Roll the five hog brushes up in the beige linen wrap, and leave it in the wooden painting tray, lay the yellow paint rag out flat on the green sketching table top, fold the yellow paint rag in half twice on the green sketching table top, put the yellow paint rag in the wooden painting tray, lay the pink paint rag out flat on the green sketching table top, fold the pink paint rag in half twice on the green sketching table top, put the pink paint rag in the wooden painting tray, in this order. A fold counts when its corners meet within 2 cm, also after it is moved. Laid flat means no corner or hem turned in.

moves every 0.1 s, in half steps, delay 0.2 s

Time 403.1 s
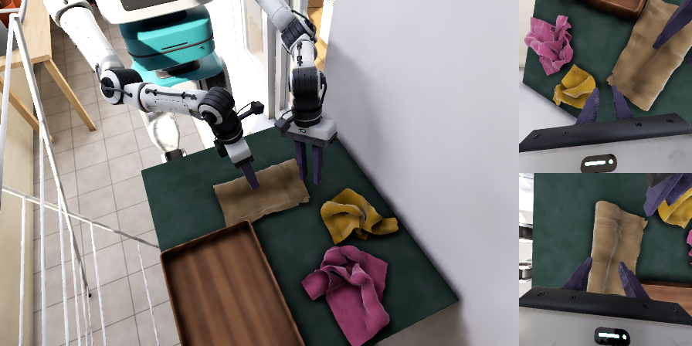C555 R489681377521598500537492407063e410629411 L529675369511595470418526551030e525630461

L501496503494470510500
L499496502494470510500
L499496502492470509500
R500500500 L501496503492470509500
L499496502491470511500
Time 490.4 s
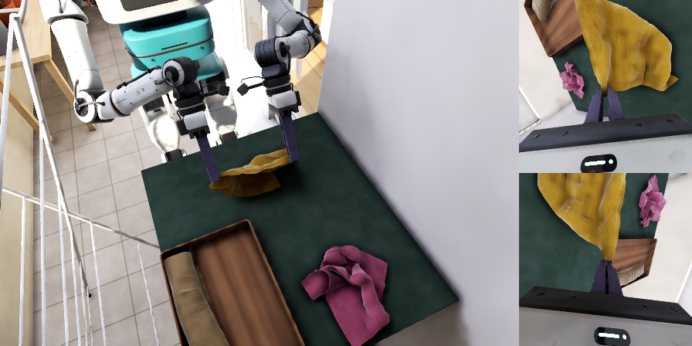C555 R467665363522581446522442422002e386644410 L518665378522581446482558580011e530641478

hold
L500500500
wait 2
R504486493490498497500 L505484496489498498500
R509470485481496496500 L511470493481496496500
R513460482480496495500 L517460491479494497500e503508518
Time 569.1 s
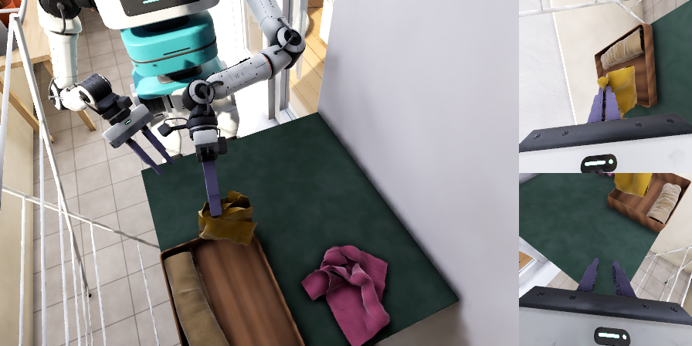C555 R429680384552577463438504421033e342666447 L473654332515552416480585549004e514626442

L503506495 B549500500
B551500500
B546500500
B534500500
B517500500
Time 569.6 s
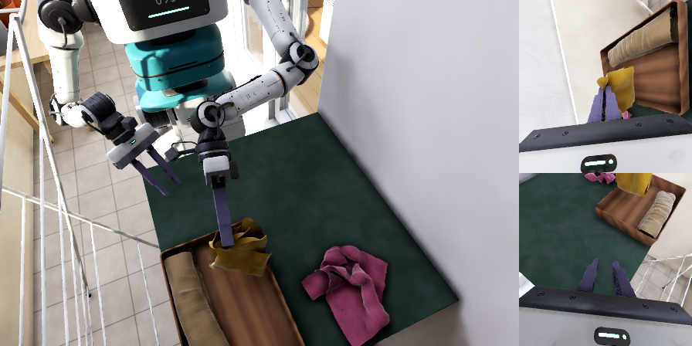C555 R436680366552577463438504421033e350666428 L480654315516552416480585549004e522625422

hold
hold
hold
hold
hold
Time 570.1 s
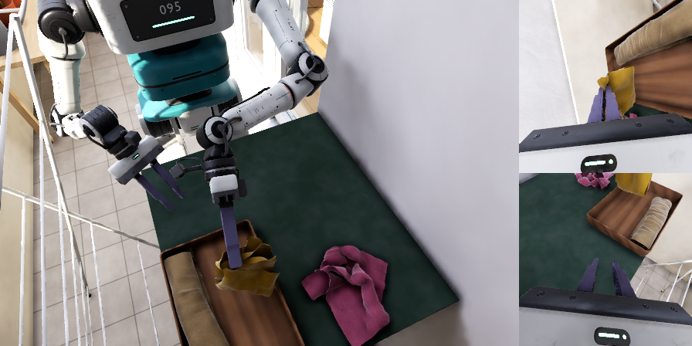C555 R440680355552577463438504421033e353666419 L484653304516552416480585549004e526625414

hold
hold
hold
hold
hold
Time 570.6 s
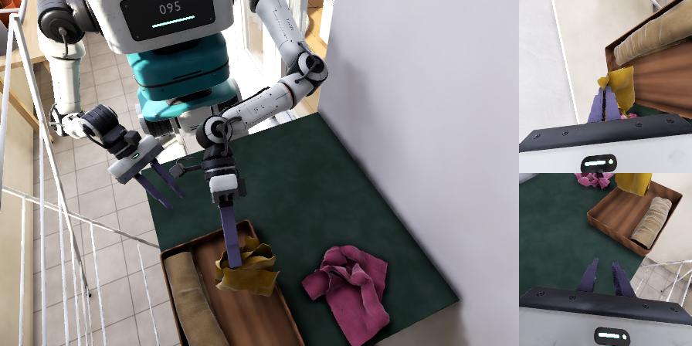C555 R440680355552577463438504421033e353666419 L484654304516552416480585549004e526625414

hold
hold
hold
hold
hold
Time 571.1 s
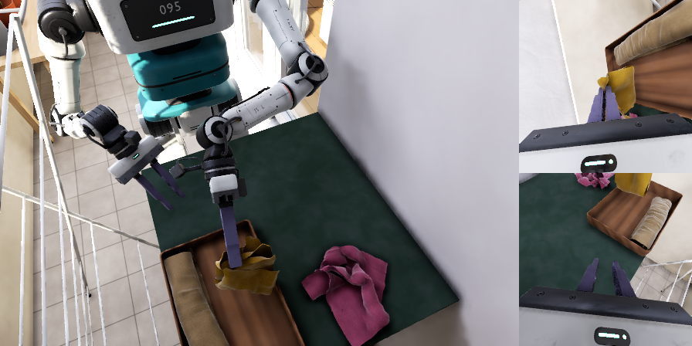C555 R440680355552577463438504421033e353666419 L484654303516552416480585549004e526625414

hold
hold
hold
Le508482495
Le513470494
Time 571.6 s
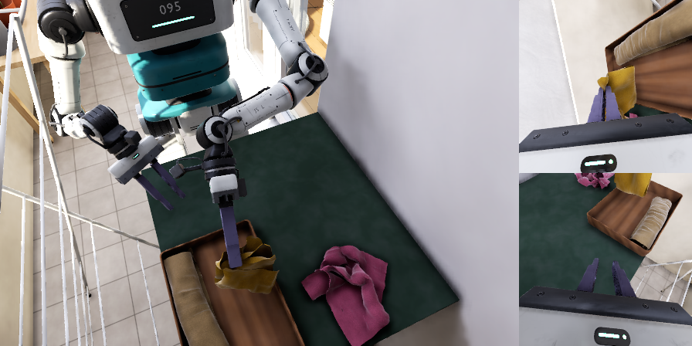C555 R440680355552577463438504421033e353666419 L484654303516552416480585549004e526625414

L500498500501498503500e509474493
L500498504508494514500e499494497
L501496510513488524500
L503492514513484529500
L502492515513484529500
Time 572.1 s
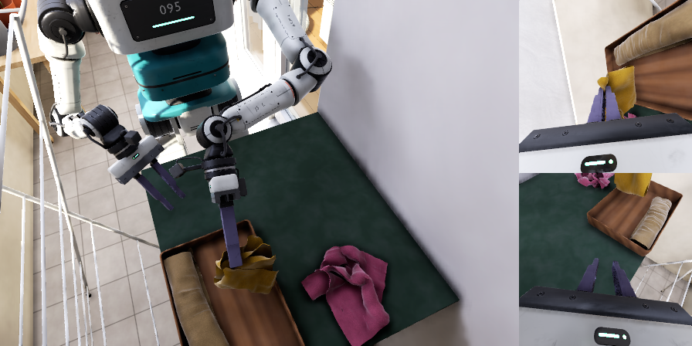C555 R440680355552577463438504421033e353666419 L484654304515555418475583550004e527621412

L502492515515484530500
L502490515515484530500
L502490515514484531500
L503492514514484531500
L503494511515484530500
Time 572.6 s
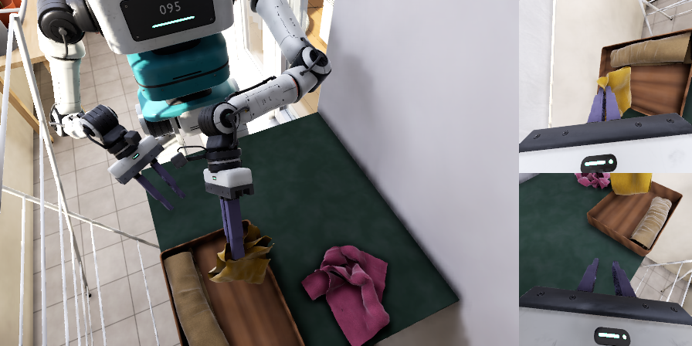C555 R440680355552577463438504421033e353666419 L485651308509569428446564555004e527621412

L501494510513482529500
L502494508508478526500
L503496507506474522500
L504496505504472521500
L504496505504472521500e498498499
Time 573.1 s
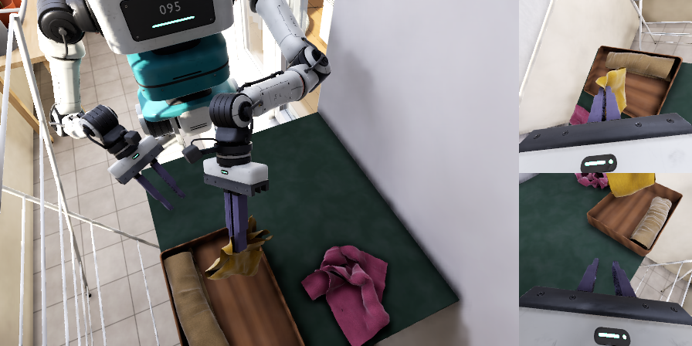C555 R440680355552577463438504421033e353666419 L486649311500578437422540549004e526621412

L505496503504472521500
L507496504504472521500
L504498505503474523500
L504498505503474523500
L504498505506472522500
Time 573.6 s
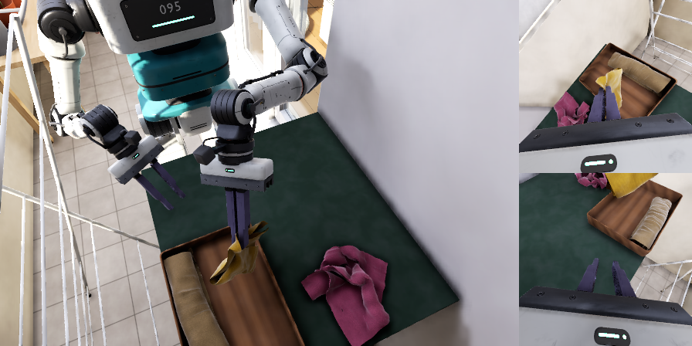C555 R440680355552577463438504421033e353666419 L487648312501580440406521527004e525621411

L505498503506472522500
L503498502504472521500
L502500504504472521500
L502498501504472521500
L502498501504472521500
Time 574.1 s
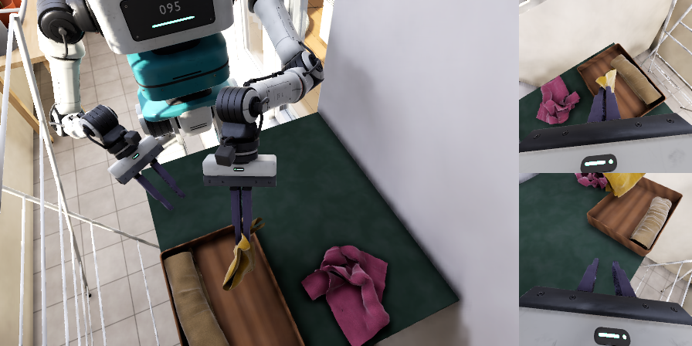C555 R440680355552577463438504421033e353666419 L488648313498582443400500502004e523623411

L501500503504472521500
L499500502502472520500
L501500498498472520500
L502498497494472518500
L502500497492472514500
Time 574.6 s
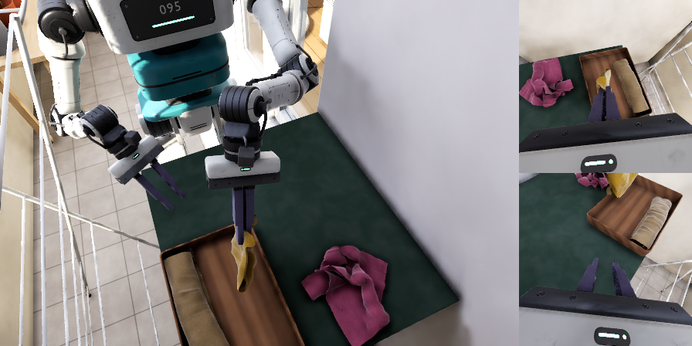C555 R440680355552577463438504421033e353666419 L488648314497584446405480475004e520625411

L503500495492470514500
L501500494491470515500
L502500492493470516500
L505500491493470516500
L505502491492472514500
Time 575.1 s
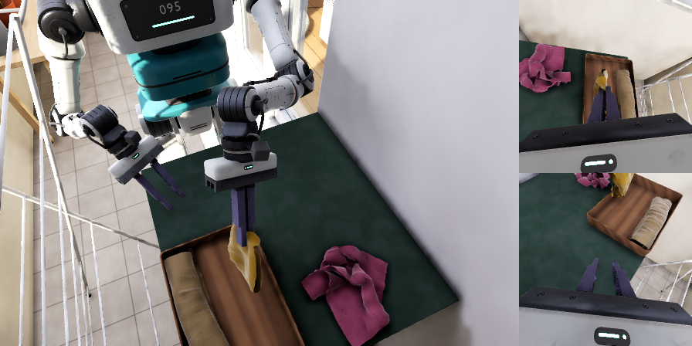C555 R440680355552577463438504421033e353666419 L489647313500580440418466454004e518630413

L505502491492472514500
L505504491492470514500
L506504490492470514500
L505504487493470516500e488506500
L505504487493470516500
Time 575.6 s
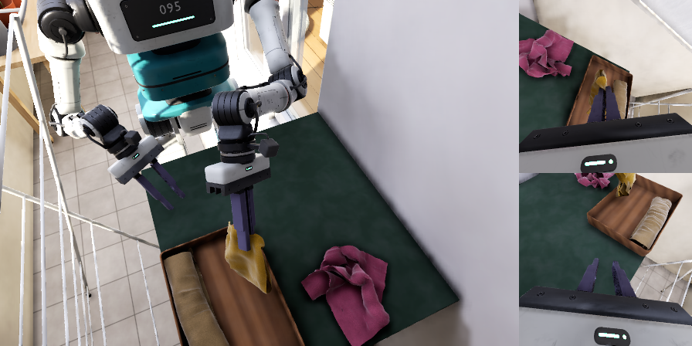C555 R440680355552577463438504421033e353666419 L490648310507576435442450436004e514634413

L507502488492472514500
L507504488492472514500
L508506486491472515500e489502498
L508506482485474514500e495508504
L509506473478476510500
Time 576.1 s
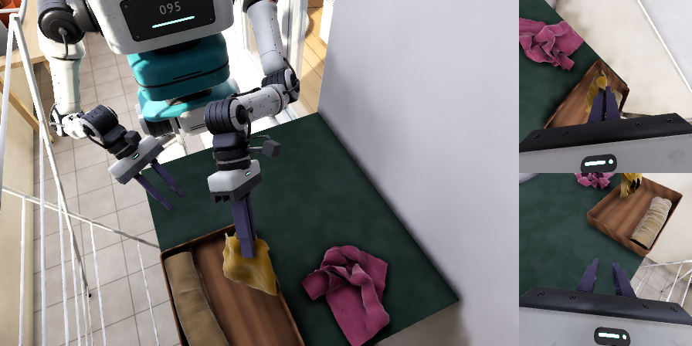C555 R440680355552577463438504421033e353666419 L492649307515572432469439428004e509636413

L509512466476478509500
L510514459475480511500
L513516454475478511500
L516518454476478509500
L513516454476478509500
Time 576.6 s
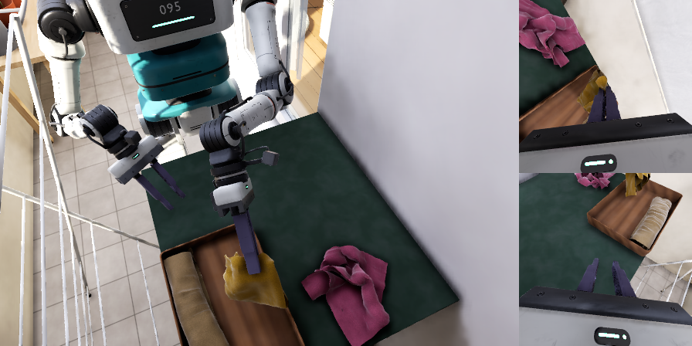C555 R440680355552577463438504421033e353666419 L494652299523561424492423436004e506639414

L513516459475478511500
L511512465475480511500
L510508471479482508500
L505504484487488506500
L500500496
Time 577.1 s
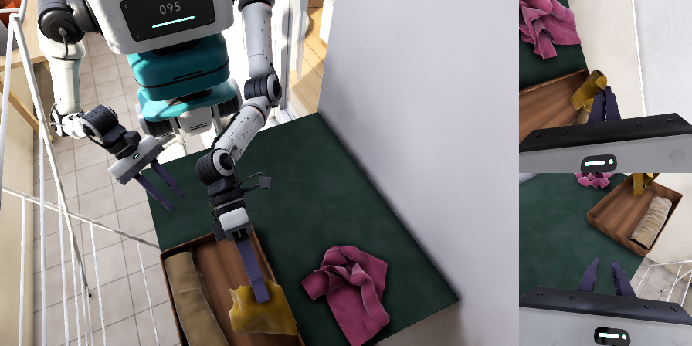C555 R440680355552577463438504421033e353666419 L498657287535546418512411455004e498638413

hold
hold
hold
hold
hold
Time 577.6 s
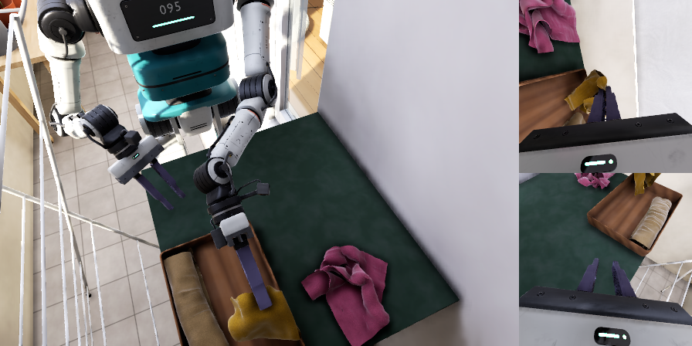C555 R440680355552577463438504421033e353666419 L499657285538542418517409461004e495637412

hold
hold
hold
hold
hold
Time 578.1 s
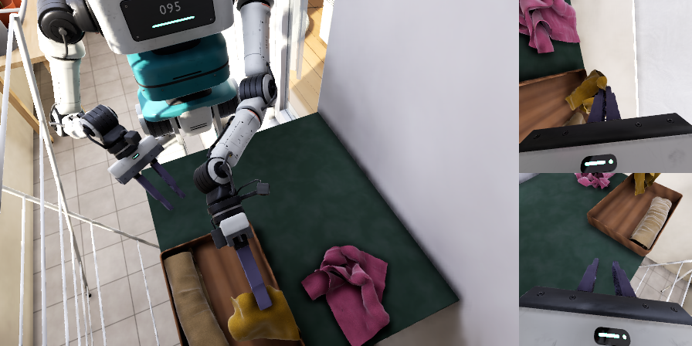C555 R440680355552577463438504421033e353666419 L499657285538542418516409461004e495637412

hold
hold
hold
hold
L497498501503506488500
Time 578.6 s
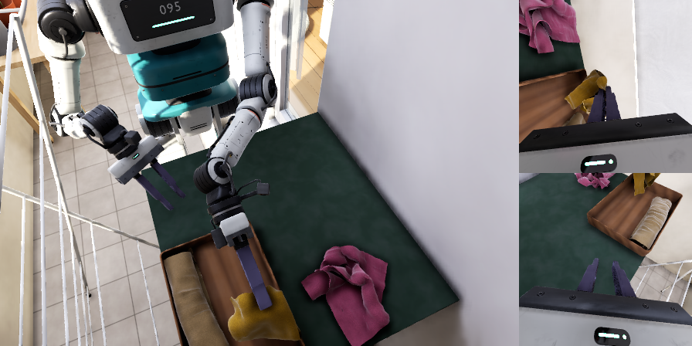C555 R440680355552577463438504421033e353666419 L499657285538542418516409461004e495637412

L497494501504510477500
L497494501506512474500
L495494501506512474500e514498499
L495492501506512474500
L495490501506512474500
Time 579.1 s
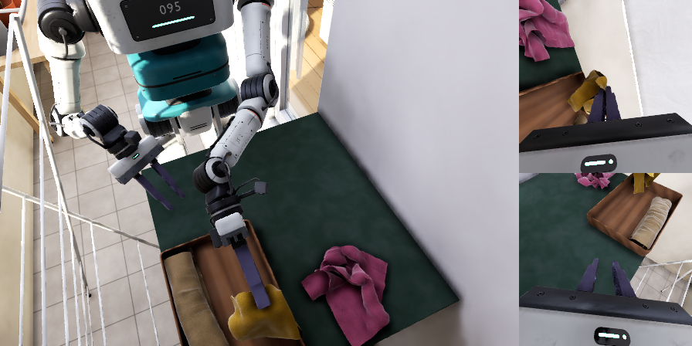C555 R440680355552577463438504421033e353666419 L498656285538540417501409458004e496637412

L493490500506512474500
L495492501506510474500
L495492501506512474500
L492492502506512474500
L492492502505512473500
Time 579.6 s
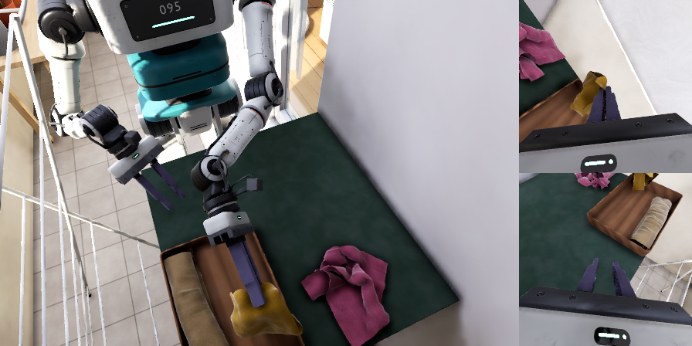C555 R440680355552577463438504421033e353666419 L497654286539535415474415453004e499637412

L493492500505512473500
L493494500506512474500
L493494500506510474500
L493496500505508475500
L491496499505508475500e508492495
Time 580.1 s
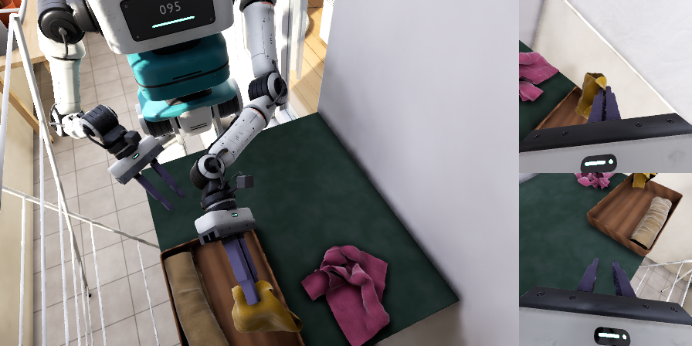C555 R440680355552577463438504421033e353666419 L495652286537530412448428453004e502637413

L493496500507506476500
L492496502507506476500
L488496500507506476500
L491496499505506475500
L488498500505506475500
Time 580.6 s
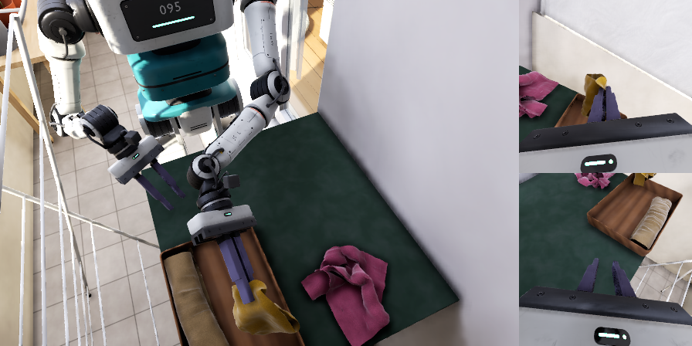C555 R440680355552577463438504421033e353666419 L492651286538527411430445454004e503636412

L488498500505506475500
L488496500505506475500
L491496499507506476500
L491498499507506476500
L489498498505506475500
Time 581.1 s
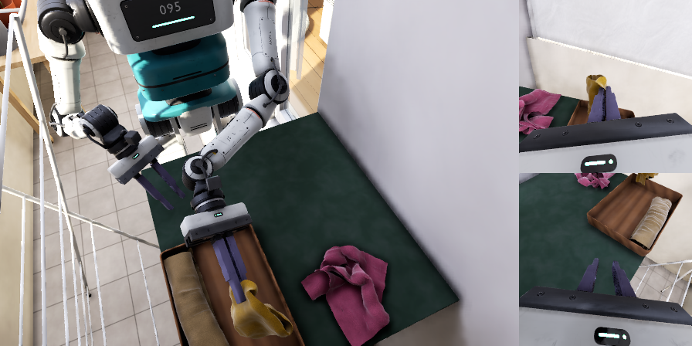C555 R440680355552577463438504421033e353666419 L489650286538522410417466456004e502635411

L489498498505506475500
L491496499505506475500
L493496500507506476500e507490497
L496498500507506476500
L497500501504504486500
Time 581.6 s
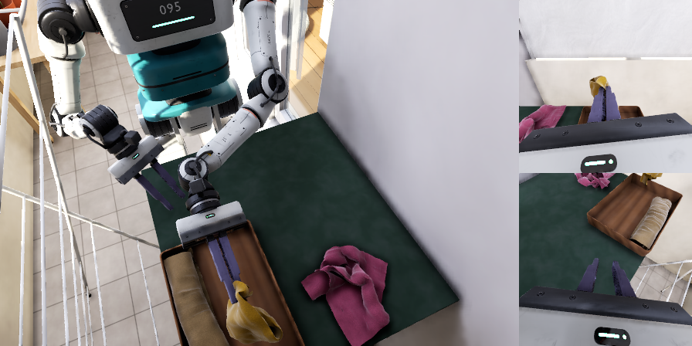C555 R440680355552577463438504421033e353666419 L487649286538519410409489459004e502633410

hold
hold
L500500500500500500500
hold
hold
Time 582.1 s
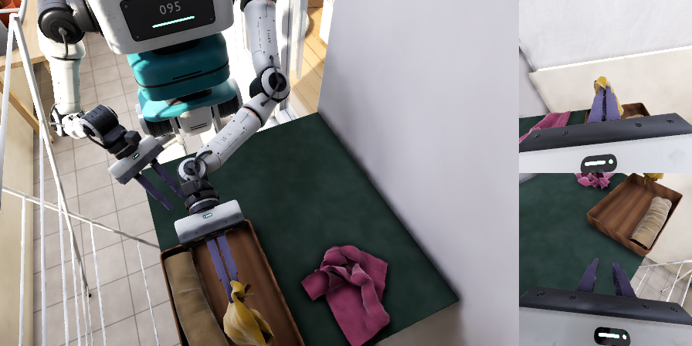C555 R440680355552577463438504421033e353666419 L486649286538517409408500462004e503632410

hold
hold
hold
hold
hold
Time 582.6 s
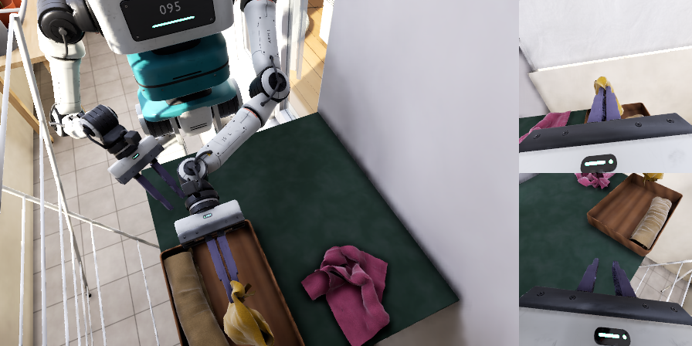C555 R440680355552577463438504421033e353666419 L486649286538517409408500462004e503632410

hold
hold
L503500499506502490500
L506500501512506479500
L511500504513506478500
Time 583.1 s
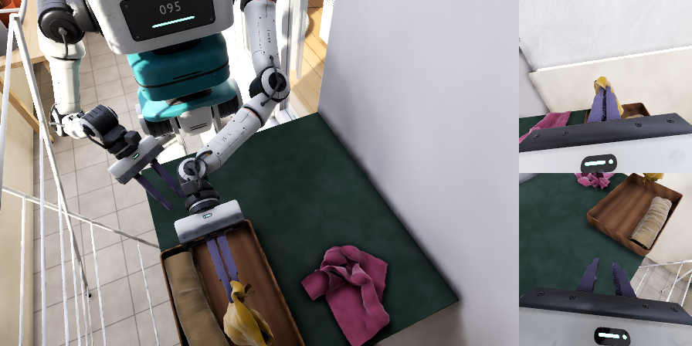C555 R440680355552577463438504421033e353666419 L486649286538517409408500462004e503632410

L513504505513506478500
L514504504514506476500
L514502504516506477500
L514500504515506479500
L513502505513506478500e518486497
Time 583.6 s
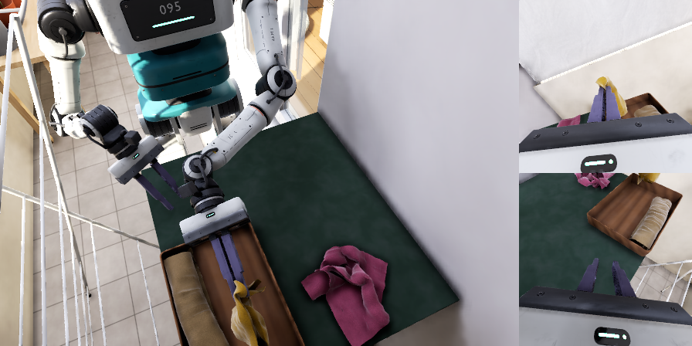C555 R440680355552577463438504421033e353666419 L489649287537521409408523468004e507631410

L511504504513506478500e518484497
L510502503513506478500
L508502502515506479500
L508502502515506479500
L505502503512506479500
